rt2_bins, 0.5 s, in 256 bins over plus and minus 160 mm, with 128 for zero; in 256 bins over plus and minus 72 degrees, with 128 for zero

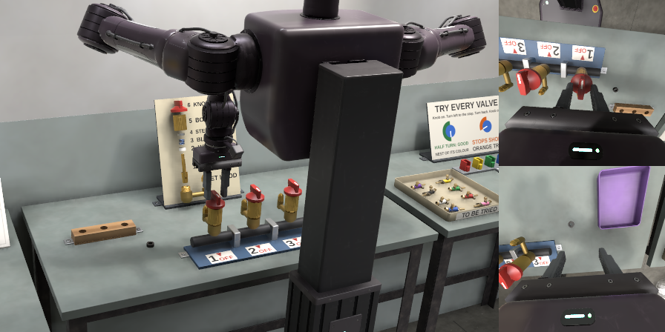R 304 -277 155, 0 0 -100, 0 -100 0, 64. L 263 115 163, 0 0 -100, -1 100 0, 33. Base. Camera -1121 741 896, 82 -42 -40, -43 -90 6

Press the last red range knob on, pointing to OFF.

0 128 128 128 128 128 128 106 152 169 148 128 128 128 106 128 128 128
